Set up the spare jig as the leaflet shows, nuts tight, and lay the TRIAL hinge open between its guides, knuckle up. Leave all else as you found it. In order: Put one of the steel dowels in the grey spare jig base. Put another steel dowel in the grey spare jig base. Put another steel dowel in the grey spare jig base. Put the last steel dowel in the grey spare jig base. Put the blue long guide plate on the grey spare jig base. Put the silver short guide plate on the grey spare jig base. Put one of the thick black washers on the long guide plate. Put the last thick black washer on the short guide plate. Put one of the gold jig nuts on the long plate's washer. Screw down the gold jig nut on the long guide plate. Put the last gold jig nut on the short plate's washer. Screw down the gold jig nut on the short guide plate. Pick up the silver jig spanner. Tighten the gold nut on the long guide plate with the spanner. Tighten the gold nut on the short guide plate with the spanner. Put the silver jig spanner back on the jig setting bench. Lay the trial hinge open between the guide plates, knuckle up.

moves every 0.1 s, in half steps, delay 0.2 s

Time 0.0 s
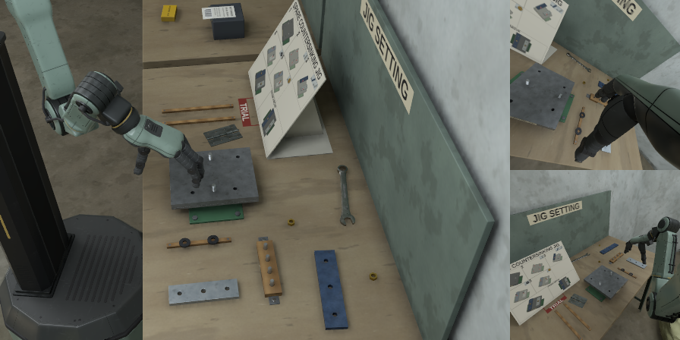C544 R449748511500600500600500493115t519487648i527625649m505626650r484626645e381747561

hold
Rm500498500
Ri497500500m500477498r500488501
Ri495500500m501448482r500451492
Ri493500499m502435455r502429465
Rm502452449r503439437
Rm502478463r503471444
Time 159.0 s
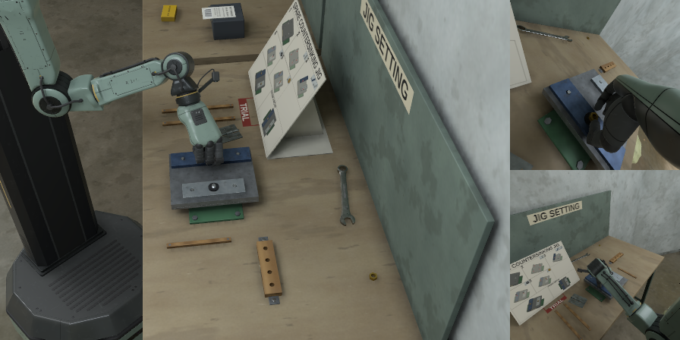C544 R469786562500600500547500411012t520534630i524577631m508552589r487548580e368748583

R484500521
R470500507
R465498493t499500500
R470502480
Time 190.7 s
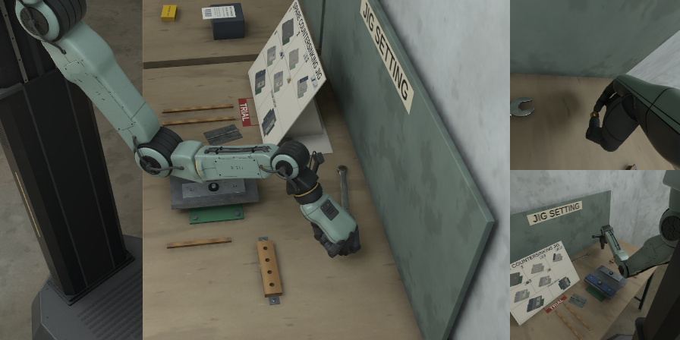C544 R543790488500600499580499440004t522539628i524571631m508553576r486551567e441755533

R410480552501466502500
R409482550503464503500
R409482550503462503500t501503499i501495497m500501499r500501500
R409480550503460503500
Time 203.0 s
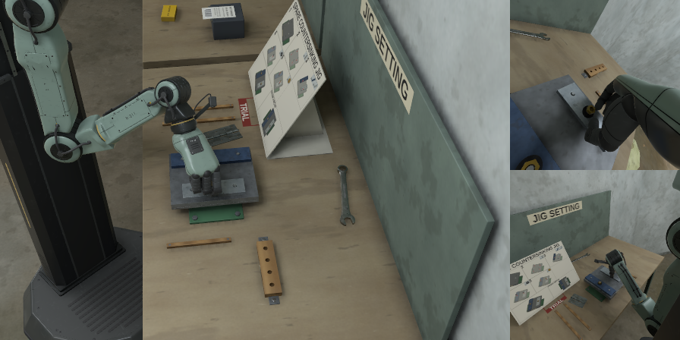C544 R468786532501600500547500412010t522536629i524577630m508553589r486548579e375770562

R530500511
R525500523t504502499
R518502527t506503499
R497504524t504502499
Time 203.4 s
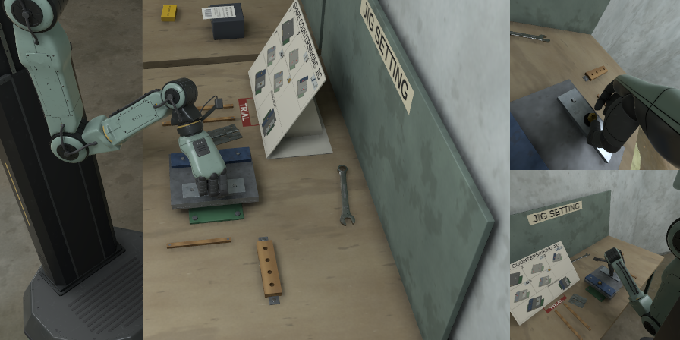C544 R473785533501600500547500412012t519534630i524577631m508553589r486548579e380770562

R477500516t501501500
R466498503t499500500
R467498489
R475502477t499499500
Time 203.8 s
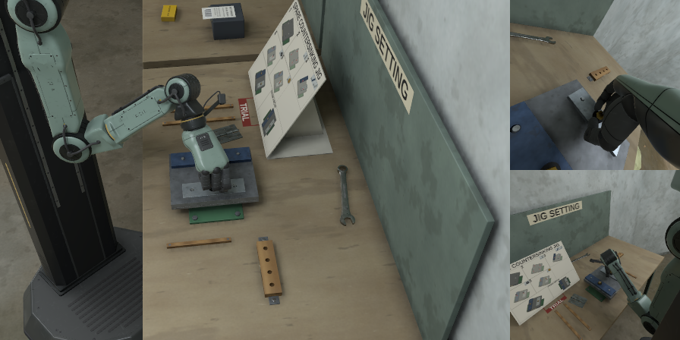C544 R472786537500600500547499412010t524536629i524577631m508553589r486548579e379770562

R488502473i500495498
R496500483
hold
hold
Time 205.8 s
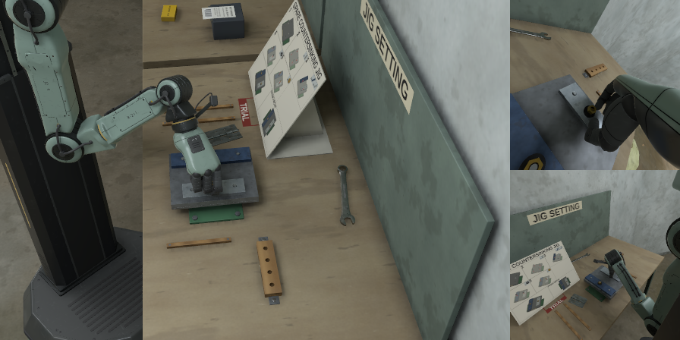C544 R468786533499600500547500411010t522536628i523577631m508553589r486548579e375770562

R530500498i500501500
R532500513t501501500i500501500
R528500524i500501500
R518502527t506502499
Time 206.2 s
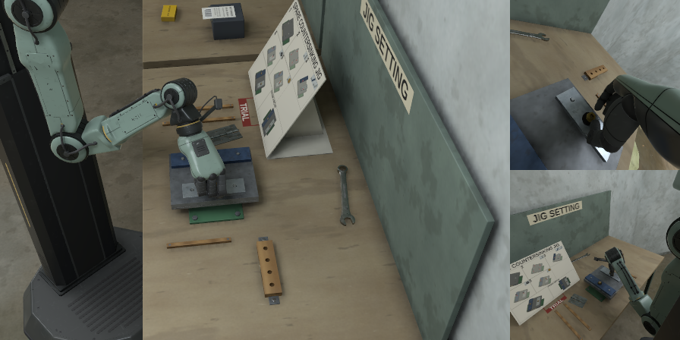C544 R472785532499600500547501412012t518534630i524577630m508553589r486548579e380770562

R495504522t504502499
R476500515t501501500
R466498503t499500500
R467500489
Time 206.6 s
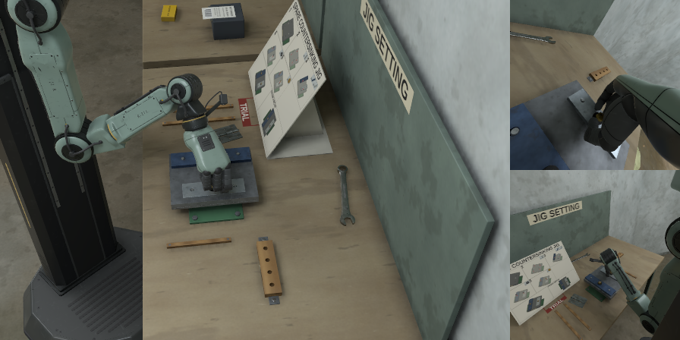C544 R472786537500600500547500412010t524536628i524578631m508553589r486548579e379770562

R476502478i500495498
R488500473i500495498
R508500475i500497499
R524500482i500499500
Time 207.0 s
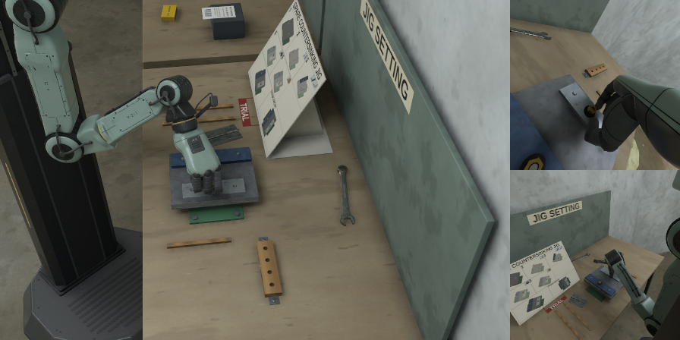C544 R468786533499600500547500411010t522536629i523578630m508553589r486548579e375770562

R531500497i500501501
R532500513
R528502524t505502499
R515502527t506503498
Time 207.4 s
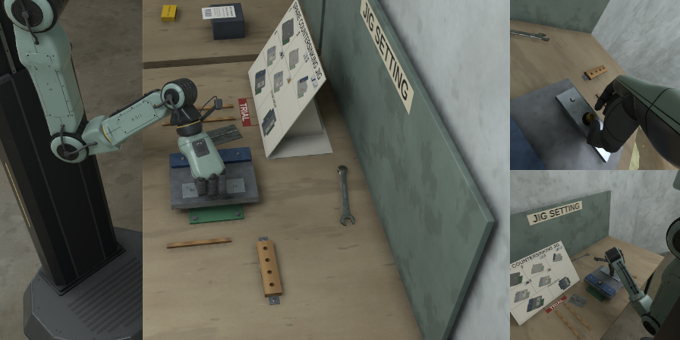C544 R472785532499600500547501412012t518533630i524577631m508553589r486548579e380770562

R495502522
R476500515t500501500
R466500503
R467500489t499499500
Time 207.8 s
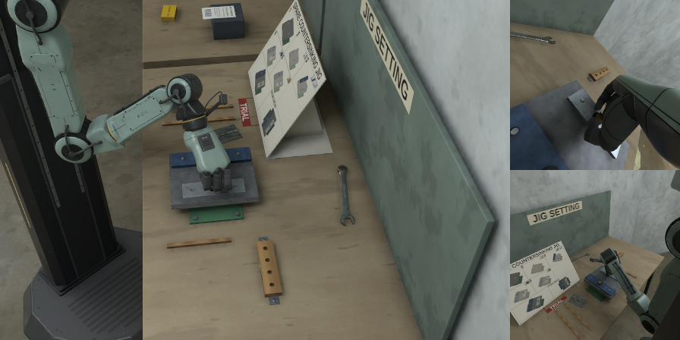C544 R472786537500600500547500412010t524536628i524578631m508553589r486548579e379770562

R476502478i500495498
R491500474i500494498
R509500477i500497499
R523500484i500499500
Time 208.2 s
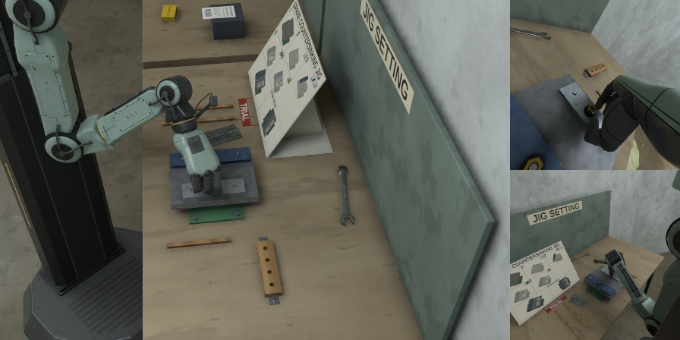C544 R468786532500600500547500412010t523535628i523577630m508553589r486548579e375770562

R531500497i500501500
R530500511
R526502522t504502499
R516504526t504503499
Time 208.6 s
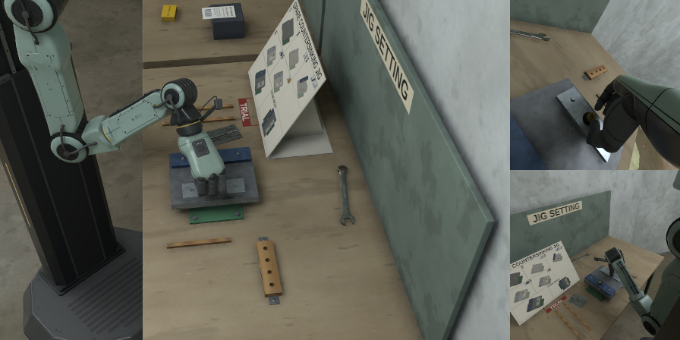C544 R472786532499600500547500412012t519533630i524577630m508553589r486548579e380770562

R495502522
R476498518
R467498504t499500500
R466502487
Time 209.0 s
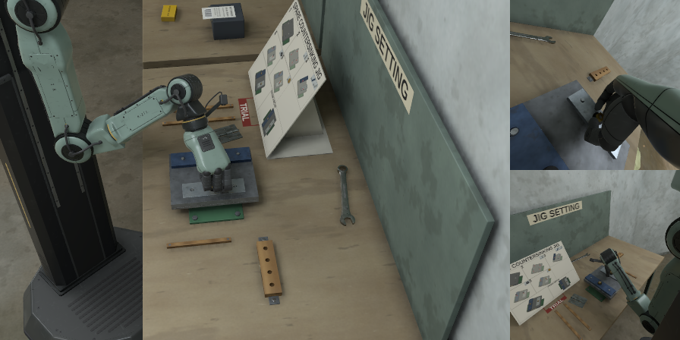C544 R472786537500600500547500412010t523536629i524578631m508553589r486548579e379770562

R475504477i500495499
R488500473i500495499
R509498477
R526500484
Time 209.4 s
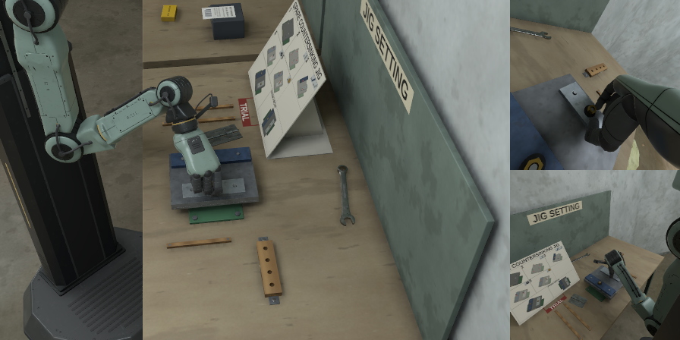C544 R468786532500600500547500412010t522536629i523577631m508553589r486548579e375770562

R531502497i500501500
R530500511
R524500522t504503499
R515502527t506503498
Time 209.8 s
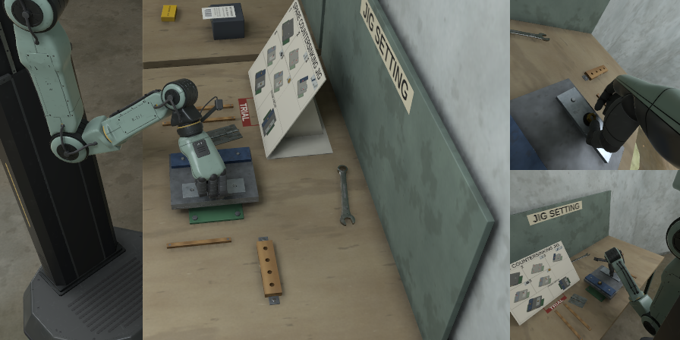C544 R472786531499600500547501412012t518533630i523577631m508553589r486548579e379770562

R497504524t504503499
R477500516t501501500
R466498503t499500500
R467500489
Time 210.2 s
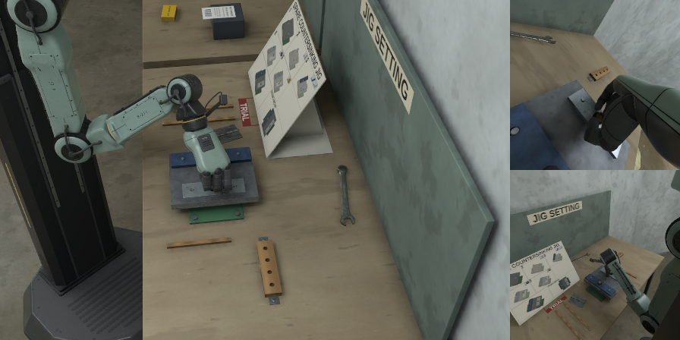C544 R472786537500600500547500412010t524537628i523578631m508553589r486548579e379770562

R476502478t499499500i500495498
R488500473i500494498
R496500483i500497499
Ri500499500
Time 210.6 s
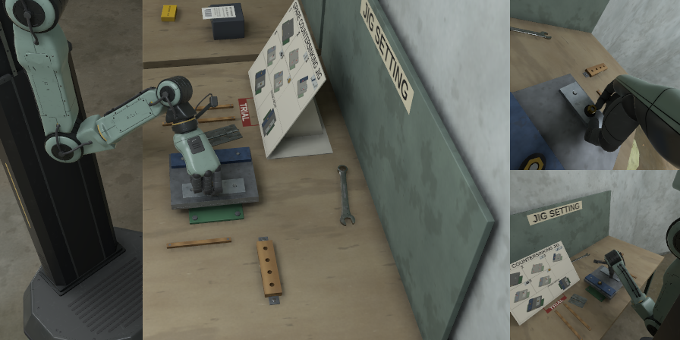C544 R468786532500600500547500412010t523536628i523577630m508553589r486548579e375770562

Ri500501500
hold
R502500499
R512498493
R524498488
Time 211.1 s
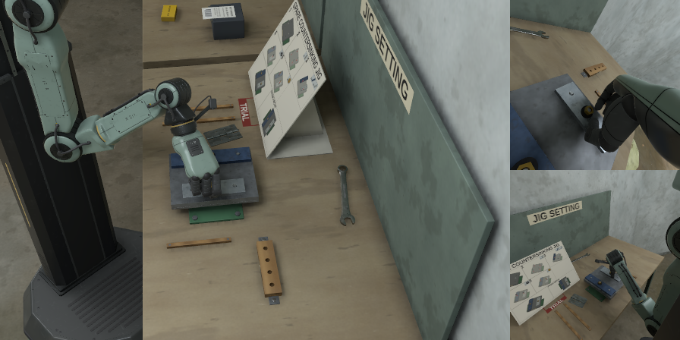C544 R467786532499600500547500412010t522536628i524577630m508553589r486548579e374770562

R531500497
R530500511
R526500522
R518502527t506502498
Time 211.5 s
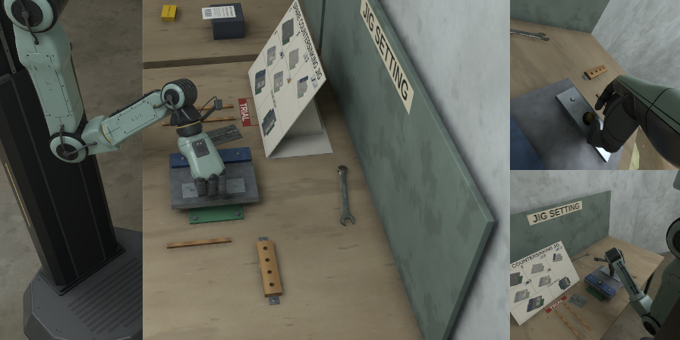C544 R471786531499600500547501412012t517534630i524577630m508553589r486548579e379770562

R497504524
R477500516t501501500
R466498503t499500501
R466500487i500499500
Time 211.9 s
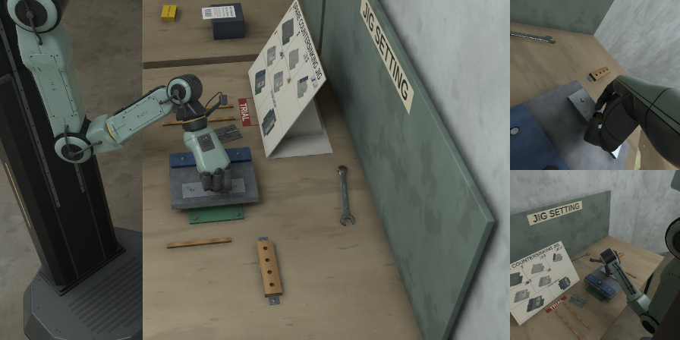C544 R473786536499600500547500412010t524536628i524577630m508553589r486548579e380770562

R476502478t499500500i500495499
R491502474i500495499
R509500477
R524500482i500499500
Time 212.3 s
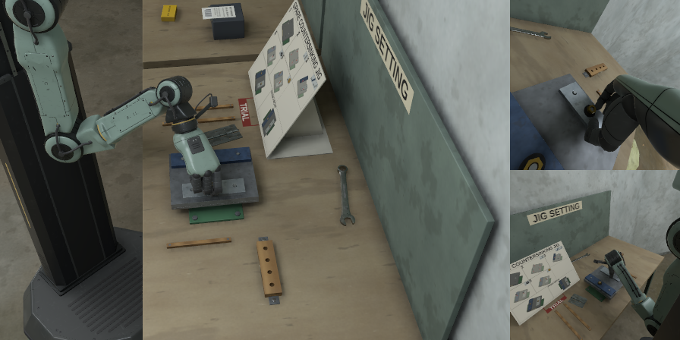C544 R468786532500600500547500412010t523536629i523577631m508553589r486548579e375770562

R531500497i500501500
R530500511i500501500
R526500522
R516502526t506503498
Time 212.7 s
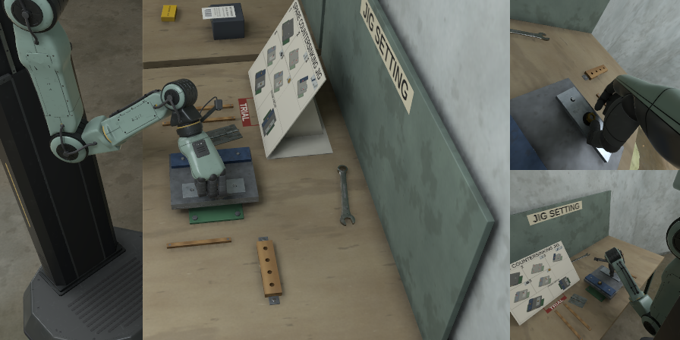C544 R471786531499600500547501412012t518534630i523577630m508553589r486548579e379770562

R497504524
R476500518t501501500
R466498503t499500500
R466500487
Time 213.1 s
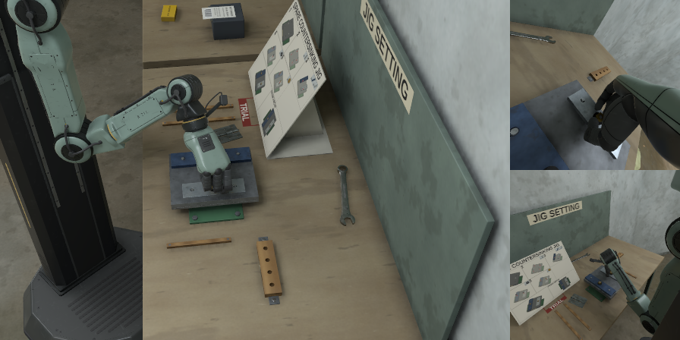C544 R472786537500600500547500412010t524536628i524578631m508553589r486548579e379770562

R476502478i500495498
R491502474i500495499
R509500477
R523500484i500500501
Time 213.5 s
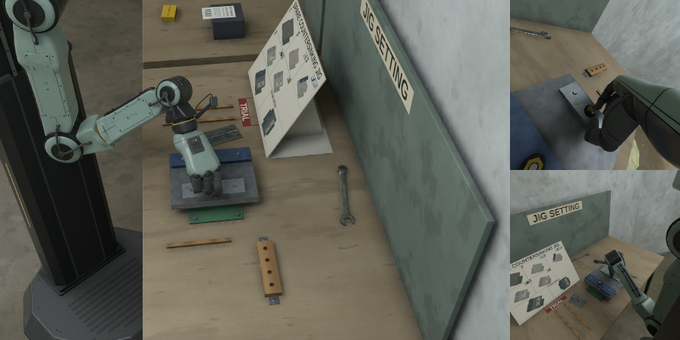C544 R468786532500600500547500412010t523536628i523577630m508553589r486548579e375770562

R531500497i500501500
R530500511t501501500
R526500522
R516502526t505503499
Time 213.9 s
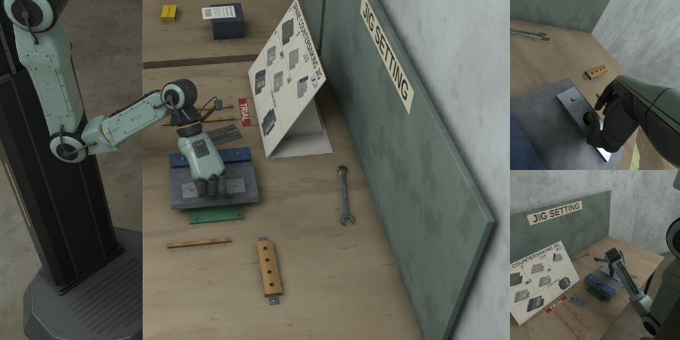C544 R472786532499600500547500412012t519534630i523577631m508553589r486548579e380770562

R495504522t503502499
R477500516t501501500
R467498504t499500500
R467500489
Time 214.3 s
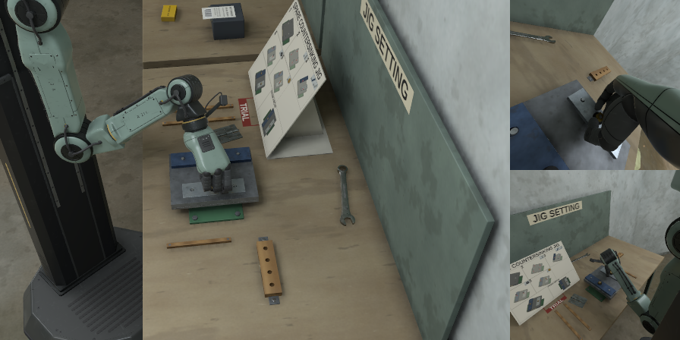C544 R472786537500600500547500412010t524536628i523579631m508553589r486548579e379770562

R475502477i500495498
R490502472i500494499
R509500477i500497499
R523500484i500499500
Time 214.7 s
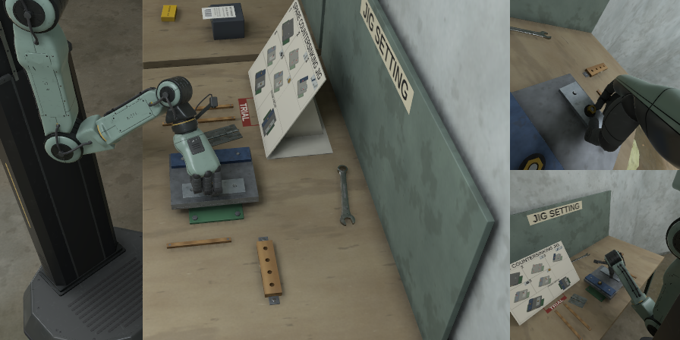C544 R468786532500600500547500412010t522536629i523577630m508553589r486548579e375770562

R531500497i500501500
R532500513
R526500522t505502499
R516502526t506503498
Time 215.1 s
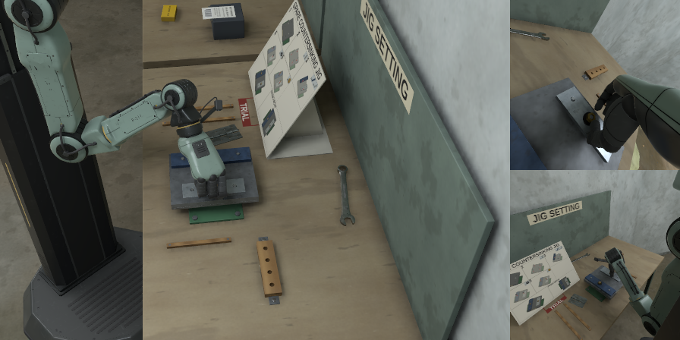C544 R472786532499600500547500412012t518534630i524577630m508553589r486548579e380770562

R497504524t504502498
R477500516t501500500
R466498503t499500500
R466500487
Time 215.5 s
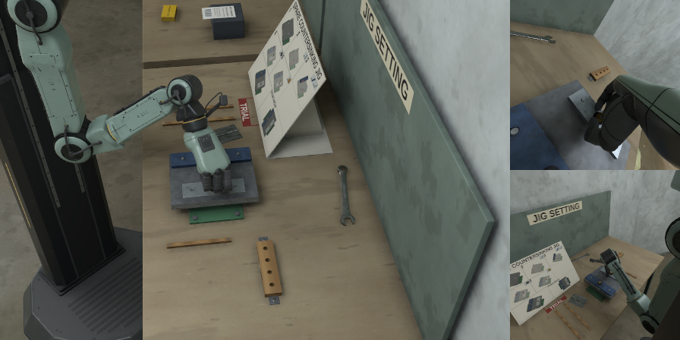C544 R473787536499600500547500412009t524536628i524577630m508553589r486548579e380770562

R476502478
R491500474i500495499
R508500475
R523500484i500499500
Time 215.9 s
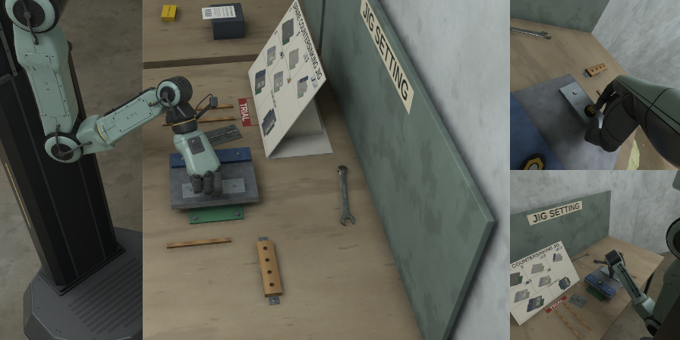C544 R468786533499600500547500412010t522536628i523578630m508553589r486548579e375770562

R530500498i500501500
R532500513t501501500
R526500522t505502499
R516502526t506502499
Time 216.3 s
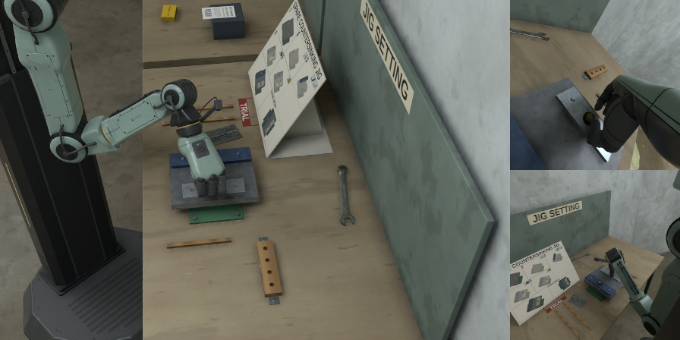C544 R472786532499600500547500412012t518534630i523577630m508553589r486548579e380770562

R497504524t504502499
R477500516t501500500
R466498503t499500500
R466500487
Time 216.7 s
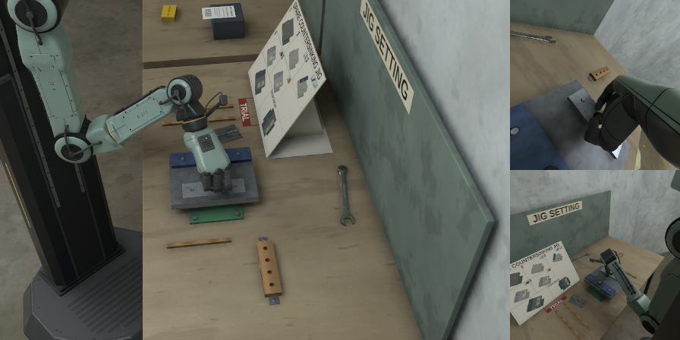C544 R473786537500600500547500412010t524536628i524578631m508553589r486548579e379770562

R476502478i500495498
R487502475i500495499
R496500483
Ri500500501
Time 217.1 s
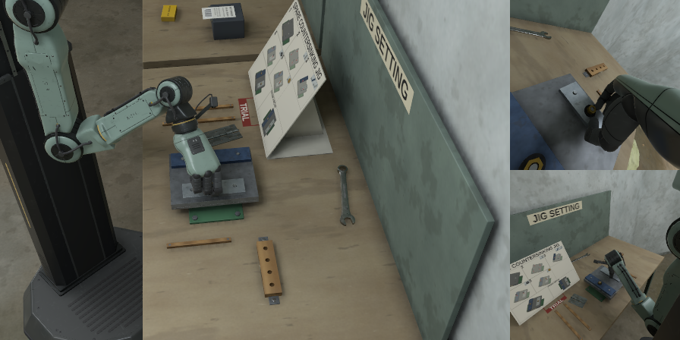C544 R468786533500600500547500412010t523536628i523577630m508553589r486548579e375770562

R502500499i500501500
hold
R502500499
R512498493
R525498489499500498500
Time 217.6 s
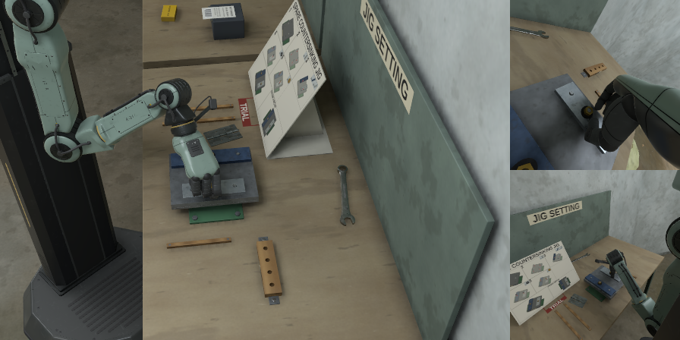C544 R468786532499600500547500412010t522536628i523577630m508553589r486548579e375770562

R531500500
R532500513
R528500524t506501499
R519502529
